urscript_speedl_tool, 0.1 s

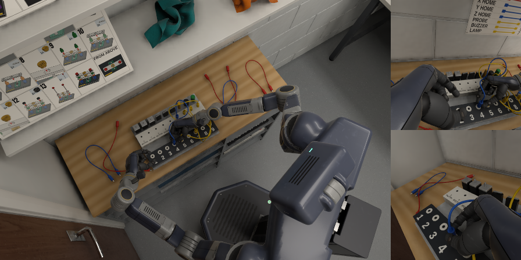R -84 1378 417, -35 65 -67, -89 -1 46, 1, tips 18 35 124, 16 58 125, 7 45 63, -10 43 56, -22 42 51. L -172 1245 309, 60 69 39, 54 1 -84, 11, tips 15 -28 124, 15 -65 126, 6 -43 74, -10 -41 66, -22 -39 60. Base. Camera 1444, 1 95 32, 100 -1 0

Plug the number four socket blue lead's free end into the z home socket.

speedl(in_tool([-0.010, -0.004, 0.009, 0.00, 0.00, 0.00]), a=5) # right
rq_move(255) # right
set_thumb([0.000, 0.000, 0.000]) # right
set_index([0.000, 0.000, 0.000]) # right
set_middle([0.000, 0.000, 0.000]) # right
set_ring([0.000, 0.000, 0.000]) # right
set_little([0.000, 0.000, 0.000]) # right
speedl(in_tool([0.000, 0.000, 0.000, 0.00, 0.00, 0.00]), a=5) # left
rq_move(225) # left
set_thumb([0.000, 0.000, 0.000]) # left
set_index([0.000, 0.000, 0.000]) # left
set_middle([0.000, 0.000, 0.000]) # left
set_ring([0.000, 0.000, 0.000]) # left
set_little([0.000, 0.000, 0.000]) # left
set_base([0.000, 0.000, 0.00])
